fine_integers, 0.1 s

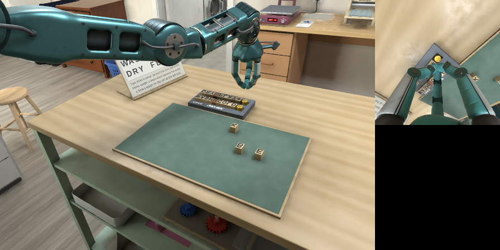R 710 -196 98, 3 -1 -100, -99 -17 -3, 0, tips 0 -6 153, 6 4 153, -6 4 153. Base. Camera -90 -481 494, 69 46 -55, 52 -85 -6
70988,-19558,9804,-23900,20166,-505,0,0,-634,15317,618,357,15300,-623,360,15282,0,0,0

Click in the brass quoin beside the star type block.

70907,-19522,9740,-23916,20126,-483,0,0,-148,15028,18,-43,15000,-23,60,14982,-2,1,-2
